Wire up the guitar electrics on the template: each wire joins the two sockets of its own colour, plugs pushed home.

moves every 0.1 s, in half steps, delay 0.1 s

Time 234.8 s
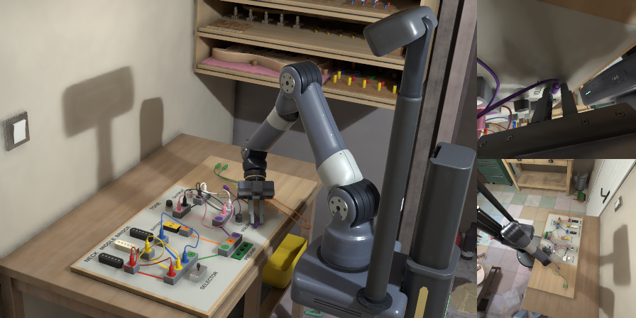C525 R525751671505571430600500507017e549637677

R500498498500506500500
R500500498500514500500
R502502500500526500500
R500502502500536500500
R500502500500540500500
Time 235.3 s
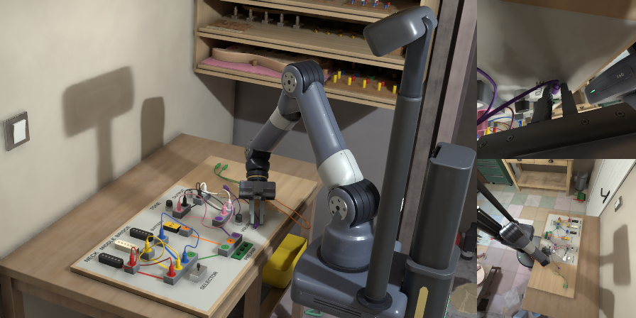C525 R525751671498571429600500497017e551636678

R500502500500538500500
R500502500500530500500
R502502502500518500500
R502502502502508500500
R502502502502502500483
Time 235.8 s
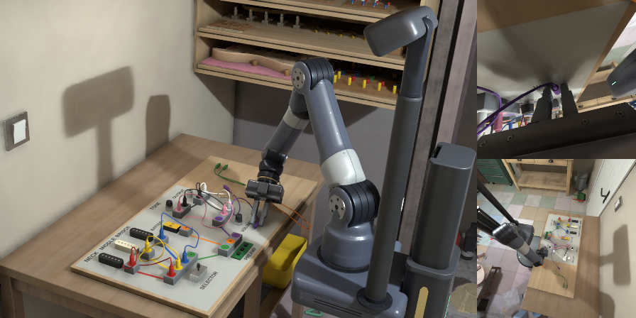C525 R525751671477570433594499467017e557634679

hold
hold
hold
hold
hold
R500482500
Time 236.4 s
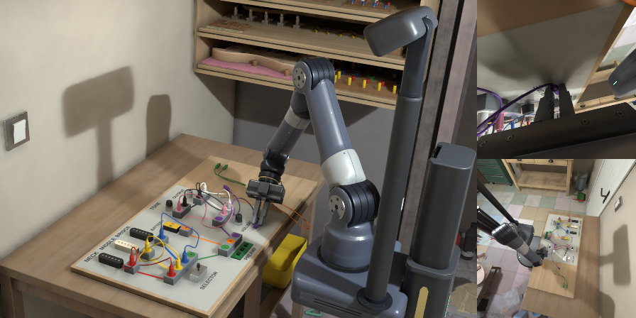C525 R525751672476570433594500466011e558633679

R500460500
R500442498
R500430498
R500410498
R498396498502498496500
